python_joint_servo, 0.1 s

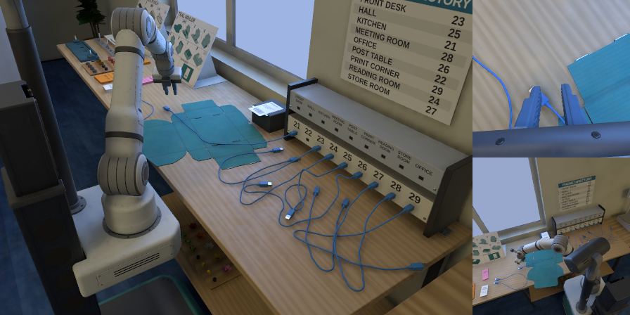R joints -55 33 90 1 32 -2, 444 552 83, 23 35 -91, 83 -56 0, 25. Torso joints 353. Base. Camera -147 -878 745, 45 71 -55, 84 -54 0
arm.servo_j([-0.961, 0.576, 1.577, 0.015, 0.559, -0.030])
arm.gripper.move(0.025)
torso.move(0.353)
base.move(0.000, 0.000, 0.000)

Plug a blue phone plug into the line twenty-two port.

arm.servo_j([-1.018, 0.650, 1.449, 0.040, 0.613, -0.085])
